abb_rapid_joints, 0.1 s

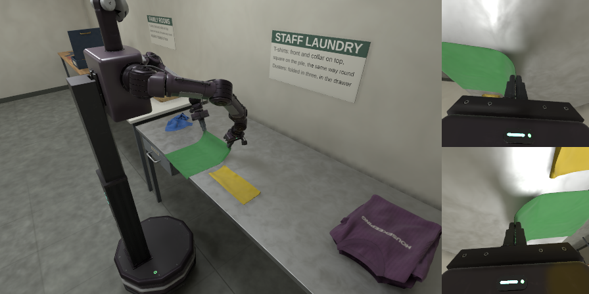R joints 78 28 -125 64 -29 28 48, 542 -132 891, -3 47 -88, -100 0 4, 2. L joints 78 30 -124 65 -30 27 47, 538 137 891, -3 -47 -88, 100 0 -3, 2. Torso joints 900. Base. Camera -227 -1152 1693, 48 69 -54, 81 -59 -4
T_ROB_R: MoveAbsJ [78.1,28.2,-125.3,64.3,-28.9,27.8,48.4], vmax, fine, tool0;
T_ROB_R: g_MoveTo 1.9;
T_ROB_L: MoveAbsJ [77.6,29.7,-124.1,65.4,-29.8,27.3,46.7], vmax, fine, tool0;
T_ROB_L: g_MoveTo 1.9;
Set_torso [900.4];
Set_base [0.0,0.0,0.0];

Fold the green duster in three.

T_ROB_R: MoveAbsJ [78.1,28.1,-125.3,64.2,-28.9,27.9,48.5], vmax, fine, tool0;
T_ROB_R: g_MoveTo 4.1;
T_ROB_L: MoveAbsJ [77.6,29.6,-124.1,65.0,-29.8,27.5,46.7], vmax, fine, tool0;
T_ROB_L: g_MoveTo 3.3;
Set_base [0.1,0.1,0.0];
